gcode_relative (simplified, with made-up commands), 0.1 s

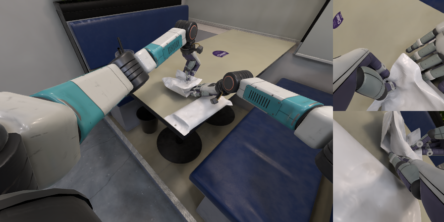R 637 191 217, 18 -1 -98, 36 93 6, 27, tips 56 104 75, 27 141 91, 5 150 97, -18 141 93, -40 121 81. L 687 319 284, -31 7 -95, -92 22 32, 0, tips 15 -42 122, 21 -54 121, 5 -50 124, -12 -47 120, -28 -50 106. Camera 118 48 655, 58 42 -70, 59 -81 0

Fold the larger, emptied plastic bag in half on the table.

T1 G91 G1 X0.2 Y0.3 Z0.0 A0.0 B0.0 C0.0 S26.1
T2 G91 G1 X1.6 Y0.6 Z-5.3 A0.2 B0.5 C0.1 S0.0
